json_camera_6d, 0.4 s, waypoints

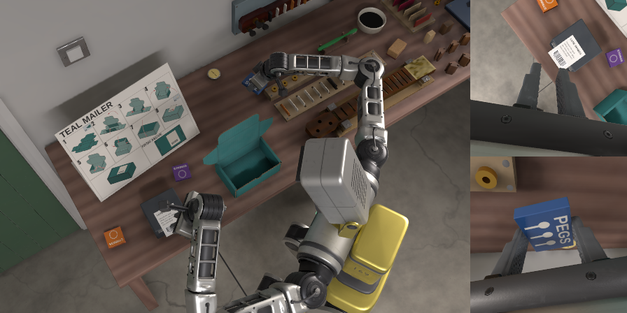R 73 -264 1854, -32 17 93, -64 69 -34, 54. L -157 175 1400, -45 27 85, 29 -86 42, 20. Base. Camera 1638, 1 -44 -90
{"right": {"position": [0.073, -0.264, 1.854], "rotation": [0.699, 0.705, 0.118, -0.637, 0.690, -0.344], "gripper": 0.054}, "left": {"position": [-0.157, 0.175, 1.400], "rotation": [-0.843, -0.437, -0.313, 0.288, -0.858, 0.425], "gripper": 0.020}, "base": [0.000, 0.000, 0.000]}

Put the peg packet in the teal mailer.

{"right": {"position": [0.175, -0.231, 1.749], "rotation": [0.747, 0.651, 0.136, -0.573, 0.733, -0.365], "gripper": 0.051}, "left": {"position": [-0.157, 0.175, 1.399], "rotation": [-0.843, -0.437, -0.314, 0.287, -0.858, 0.425], "gripper": 0.020}, "base": [0.000, 0.000, 0.000]}
